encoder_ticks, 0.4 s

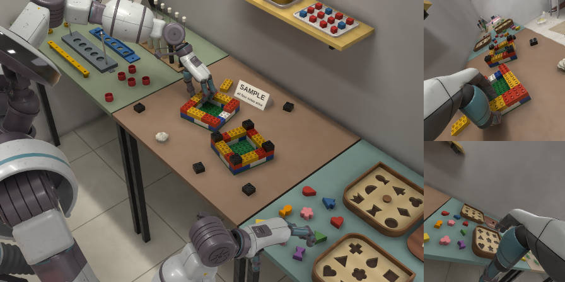R joints 38 31 34 133 38 -90 4, 599 -497 187, 37 -4 -93, 92 -11 37, 119, tips 21 -14 152, 30 130 154, 6 130 154. L joints 127 60 -112 90 123 -44 -50, 776 319 47, 1 -2 -100, -45 89 -2, 30, tips 21 -32 153, 30 -82 154, 6 -83 154. Torso joints 377. Base. Camera 95 -1106 1281, 34 65 -68, 89 -46 -1
2481,2397,2429,3565,2486,1019,2091,119,21,-14,152,30,130,154,6,130,154,3494,2731,778,3071,3444,1546,1475,30,21,-32,153,30,-82,154,6,-83,154,377,0,0,2048

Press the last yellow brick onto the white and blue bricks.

2480,2397,2428,3563,2484,1020,2091,119,21,-14,152,30,130,154,6,130,155,3522,2706,772,3017,3456,1516,1493,42,21,-27,153,30,-88,154,6,-88,154,377,0,0,2048
